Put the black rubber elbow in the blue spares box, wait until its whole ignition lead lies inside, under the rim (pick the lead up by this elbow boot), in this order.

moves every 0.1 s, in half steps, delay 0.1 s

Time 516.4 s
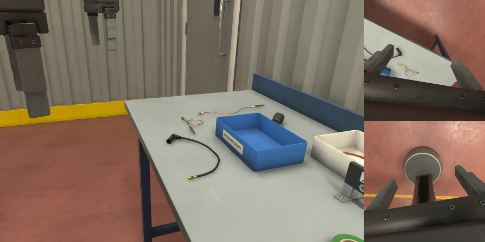C523 R451533332500600500556500417110e489461283 L448531434500600500444500583110e387459431

hold
B504500498
B513500494
B526500489
B539499483
B550499478
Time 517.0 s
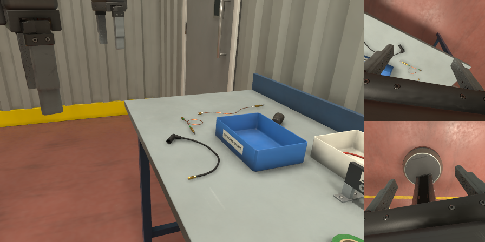C523 R457533334500600500554500416110e492461284 L456530435501600500446500584110e393459433

B559499474
L506502500 B563499473
B567498470
R501500498 B565498471
B563498473
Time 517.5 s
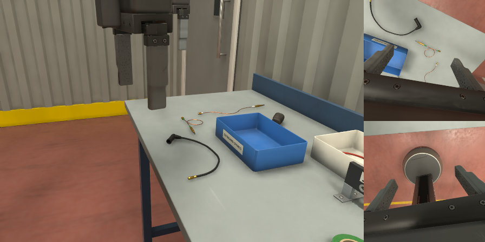C523 R484533340500600500547500412110e516461288 L492531442500600500453500588110e431459445

B558499475
B548499479
B536499484
L490496499 B524499490
L490494497
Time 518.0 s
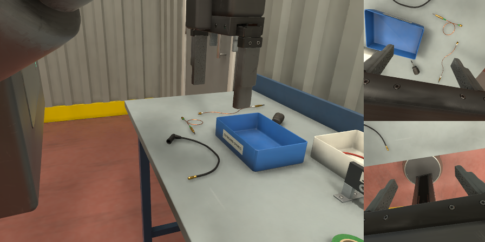C523 R512534344499600500539500408110e537461289 L529532444499600500461500592110e466459453

hold
hold
hold
hold
hold
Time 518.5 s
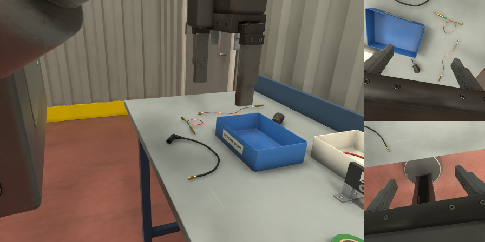C523 R512533344500600500539500408110e539461289 L529531445500600500461500592110e468459454

L492508498500512500497e493494504 B500500500
L481514494500524500490e483486507
L469526491500542500500e472478510
L462536486500554500485e469484518
L455546484500568500500e468498528
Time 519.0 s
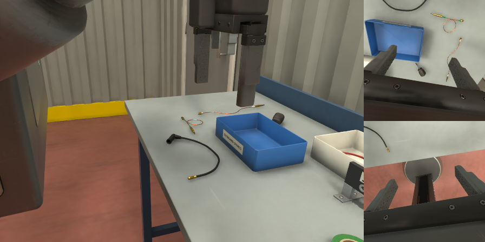C523 R512533344500600500539500408110e539461289 L525535443500600500480500598094e466457455

L451550483500574500491e471508535
L447554482500580500500e473510534
L445554481500580500491e477510528
L445552481499580502500e480512525
L447552482499578502492e484514524
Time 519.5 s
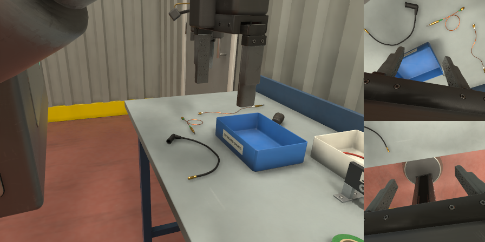C523 R512533344500600500539500408110e539461289 L514546439500600501537499593073e459458462

L449554482499578502500e489516522
L449558482500580500496e492526527
L453558483500580500500
L459560485498580499500
L464564487499580502500e509552526
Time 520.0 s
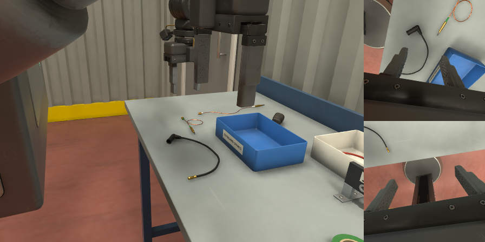C523 R512533344500600500539500408110e539461289 L501561435500600501590500543061e456463468

L468568488500578500500
L472566489500574500500
L475562492500568500500
L479552494500558500500
L485538493500544500500
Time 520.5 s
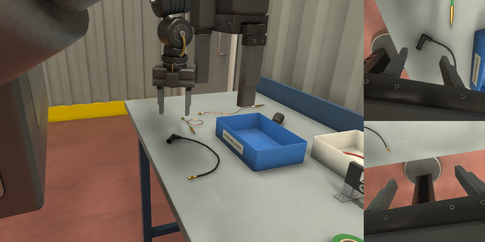C523 R512533344500600500539500408110e539461289 L494577432500600500598500482061e459475472

L493520496500524500500
hold
hold
hold
L500512500500500500492
L498526499500500500482
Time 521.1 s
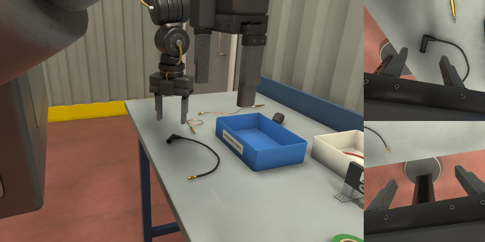C523 R512533344500600500539500408110e539461289 L492581432500600500595500467061e461478473

L498542499
L498548499500500500489
L499550498
L499544498e507550511
L498536499
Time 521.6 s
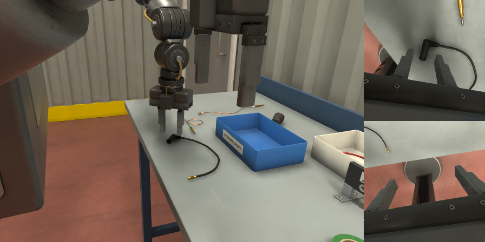C523 R512533344500600500539500408110e539461289 L492590432500600500594500467041e464486473

L499528502
L500516500
hold
hold
L500498500500500500460
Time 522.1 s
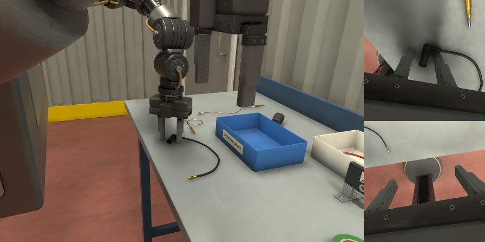C523 R512534344500600500539500408110e539461289 L492596431500600500594500467041e465493474

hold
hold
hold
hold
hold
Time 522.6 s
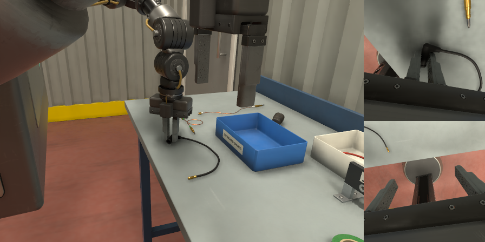C523 R512533344500600500539500408110e539461289 L492596432500600500595500467014e465493474

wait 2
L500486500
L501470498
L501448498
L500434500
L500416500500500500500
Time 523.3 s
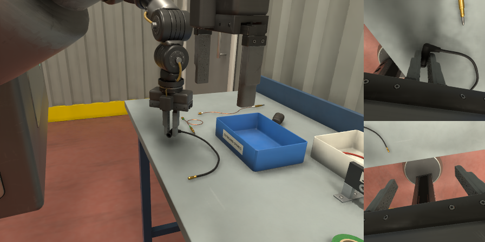C523 R512534344500600500539500408110e539461289 L492589431500600500594500467014e463489474

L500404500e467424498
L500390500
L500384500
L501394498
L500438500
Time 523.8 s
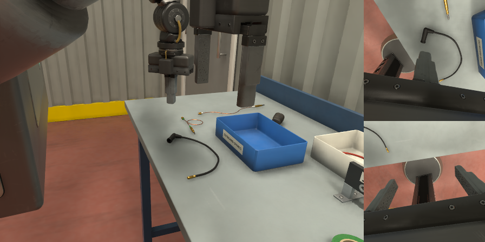C523 R512533344500600500539500408110e539461289 L492564431501600500594500467000e455472473

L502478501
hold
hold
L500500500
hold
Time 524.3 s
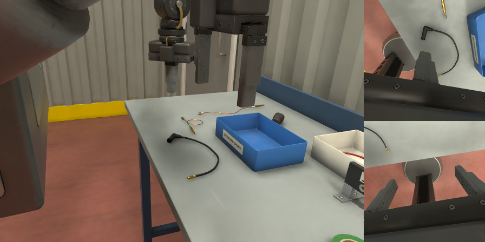C523 R512534344500600500539500408110e539461289 L492559432500600500594500467000e452467473

L498506499500500500514
L500518500500500500510
L499534502500502500528
L499548502
L499558502500502500536
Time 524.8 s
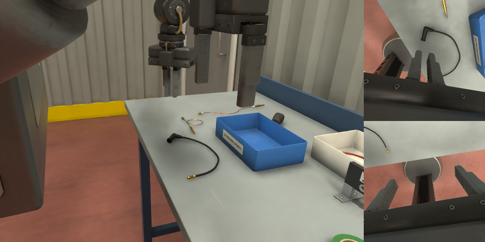C523 R512533344500600500539500408110e539461289 L492562431500600500594500467012e454469473

L499564504
L499560504500502500519
L498552501
L498534499
L498516499
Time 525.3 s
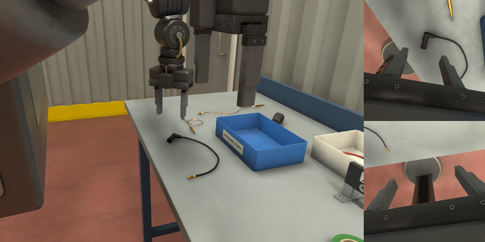C523 R512533344500600500539500408110e539461289 L492577432500600500594500465060e458479475

hold
hold
L500514500500500500493e504504499
L502530501500500500484e511518499
L502550501e517532499
L502558501501502498497
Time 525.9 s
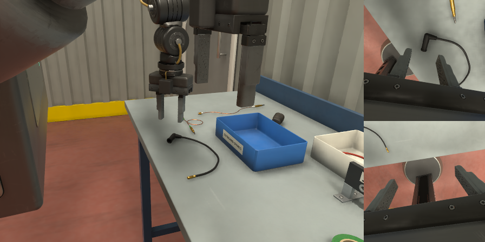C523 R512533344500600500539500408110e539461289 L492581432500600500594500465044e460482475

L500556500
L500548500
L500538500
L500532500
L500518500
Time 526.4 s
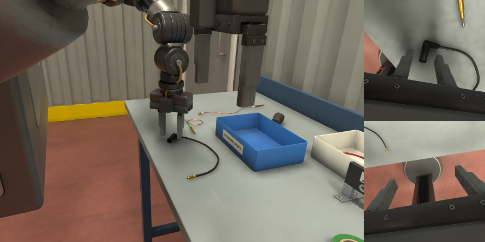C523 R512533344500600500539500408110e539461289 L492594432500600500593500465041e463491475

hold
hold
L498500499500498500460
hold
L500500500
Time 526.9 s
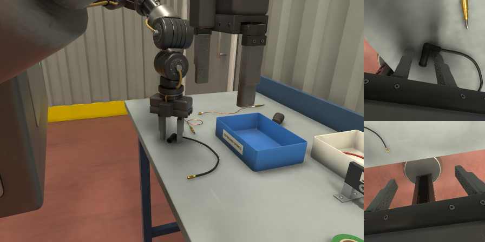C523 R512533344500600500539500408110e539461289 L492596432500600500594500465041e464493475

hold
hold
hold
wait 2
L500486500
L500470500
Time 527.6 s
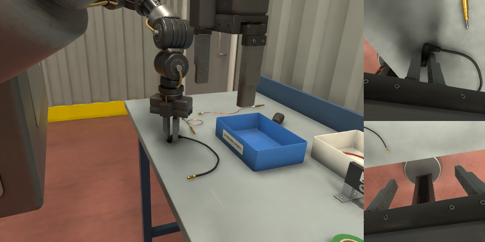C523 R512533344500600500539500408110e539461289 L492596432500600500594500465014e464493475

L500448500
L498436499e484448497
L501416498e475432499
L500404500e470426495
L501390498e464424495
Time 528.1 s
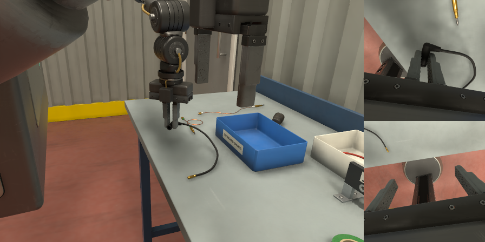C523 R512534344500600500539500408110e539461289 L492586432501600500594499465014e460484475

L500386500e461422492
L502382501e457422489
L510384501e461428484
L529392507e476438476
L555402513499502502500e495446467
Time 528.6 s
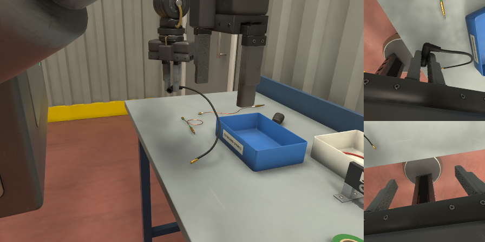C523 R512534344500600500539500408110e539461289 L493556433501600500594499465014e451465473

L582434519e524468461
L604460523e549484454
L615484527e566498449
L617492527e571504444
L609498527e572512443
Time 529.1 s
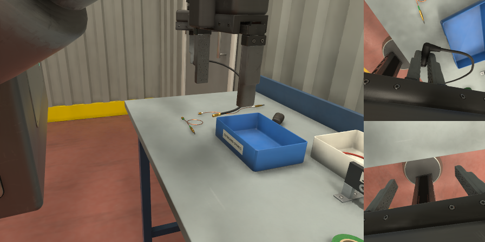C523 R512533344500600500539500408110e539461289 L512540437499600499593500464014e457458463

L601500525e568514441
L586500520501502498500
L572500518
L552502514
L537502509
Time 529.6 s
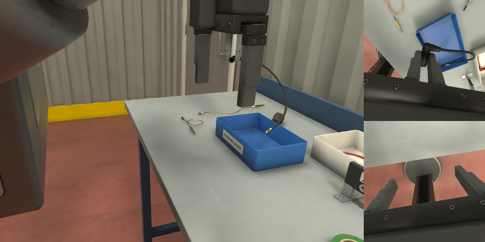C523 R512533344500600500539500408110e539461289 L535540442499600499593500464014e473461448

L520500504
L508500502
hold
hold
hold
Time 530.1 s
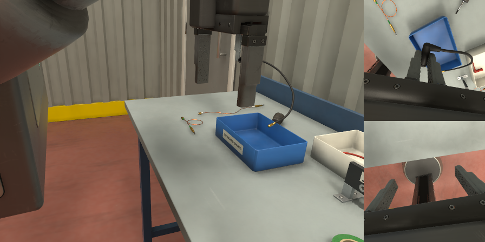C523 R512533344500600500539500408110e539461289 L540540444500600500593500464014e477462444

hold
hold
hold
hold
hold
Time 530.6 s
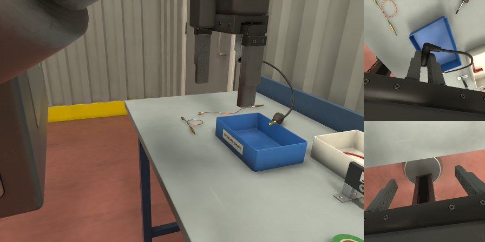C523 R512533344500600500539500408110e539461289 L540540444500600500593500464014e477462444

hold
hold
L496514499
L495532496
L494556494
L494572492
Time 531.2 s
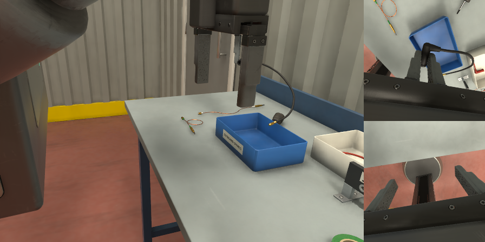C523 R512533344500600500539500408110e539461289 L540542444500600500593500464014e477464446

L495584488
L498588485
L500592479
L498592479
L498590479501500498500e517550505
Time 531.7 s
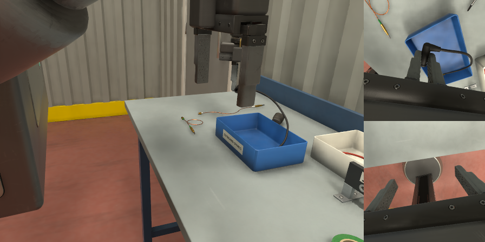C523 R512533344500600500539500408110e539461289 L539563440499600500593500464014e480475451

L499592483e518552501
L499586489
L499584496
L500570500
L500558500
